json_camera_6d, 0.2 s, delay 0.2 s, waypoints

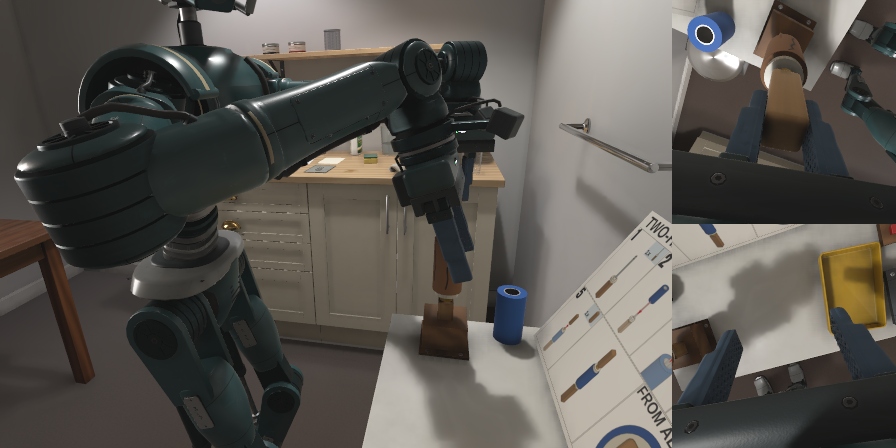R 145 36 475, 36 91 21, -32 33 -89, 72. L 200 -52 704, 3 94 34, -100 2 3, 28. Base. Camera 1291, -4 -94 -34
{"right": {"position": [0.145, 0.036, 0.475], "rotation": [0.880, -0.248, -0.406, -0.317, 0.333, -0.888], "gripper": 0.072}, "left": {"position": [0.200, -0.052, 0.704], "rotation": [-0.023, 0.337, -0.941, -0.999, 0.024, 0.033], "gripper": 0.028}, "base": [0.000, 0.000, 0.000]}

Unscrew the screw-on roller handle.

{"right": {"position": [0.144, 0.036, 0.475], "rotation": [0.879, -0.248, -0.406, -0.317, 0.333, -0.888], "gripper": 0.072}, "left": {"position": [0.199, -0.053, 0.704], "rotation": [-0.318, 0.330, -0.889, -0.947, -0.076, 0.311], "gripper": 0.044}, "base": [0.000, 0.000, 0.000]}
